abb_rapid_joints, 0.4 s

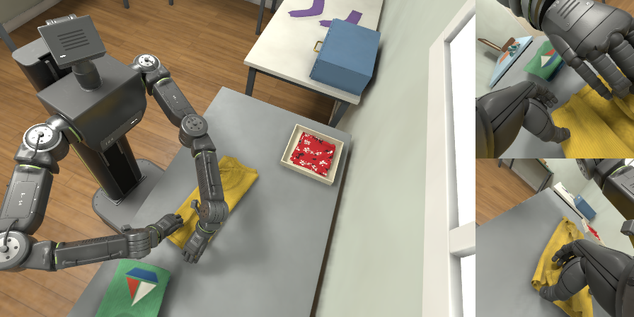R joints 79 59 -90 106 115 -53 -54, 458 -156 834, 0 9 -100, 3 100 9, 49, tips 12 9 104, 18 70 105, 3 70 105, -11 71 102, -23 72 92. L joints 81 -13 -86 32 108 -64 -55, 573 -160 834, 0 5 -100, 3 100 5, 49, tips 12 -8 104, 18 -70 106, 3 -70 106, -11 -71 102, -23 -73 92. Torso joints 625. Base. Camera 751 -331 1797, -22 49 -84, 83 55 10
T_ROB_R: MoveAbsJ [78.6,59.3,-90.3,106.1,114.6,-52.6,-54.3], vmax, fine, tool0;
T_ROB_R: g_MoveTo 49.1;
T_ROB_R: Set_thumb [12.2,8.6,104.2];
T_ROB_R: Set_index [17.9,70.1,104.9];
T_ROB_R: Set_middle [3.2,70.4,104.8];
T_ROB_R: Set_ring [-10.6,70.9,102.3];
T_ROB_R: Set_little [-23.1,72.3,92.2];
T_ROB_L: MoveAbsJ [81.3,-12.8,-86.2,31.9,108.3,-63.7,-54.7], vmax, fine, tool0;
T_ROB_L: g_MoveTo 49.3;
T_ROB_L: Set_thumb [12.4,-8.3,104.5];
T_ROB_L: Set_index [17.7,-70.2,105.5];
T_ROB_L: Set_middle [3.0,-70.1,105.7];
T_ROB_L: Set_ring [-10.6,-70.5,102.1];
T_ROB_L: Set_little [-23.4,-72.8,92.1];
Set_torso [625.4];
Set_base [0.0,0.0,0.0];

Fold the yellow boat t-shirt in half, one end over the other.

T_ROB_R: MoveAbsJ [76.4,58.6,-90.8,105.0,113.7,-51.0,-55.7], vmax, fine, tool0;
T_ROB_R: g_MoveTo 49.3;
T_ROB_R: Set_thumb [12.2,8.4,104.1];
T_ROB_R: Set_index [17.9,70.3,104.9];
T_ROB_R: Set_middle [3.3,69.8,104.8];
T_ROB_R: Set_ring [-10.5,70.3,102.3];
T_ROB_R: Set_little [-23.0,72.3,92.2];
T_ROB_L: MoveAbsJ [79.3,-13.9,-86.1,29.6,107.6,-62.8,-56.7], vmax, fine, tool0;
T_ROB_L: g_MoveTo 49.4;
T_ROB_L: Set_thumb [12.5,-7.5,104.5];
T_ROB_L: Set_index [17.7,-69.6,105.5];
T_ROB_L: Set_middle [3.0,-70.3,105.7];
T_ROB_L: Set_ring [-10.6,-71.0,102.1];
Set_base [-0.2,0.1,0.0];
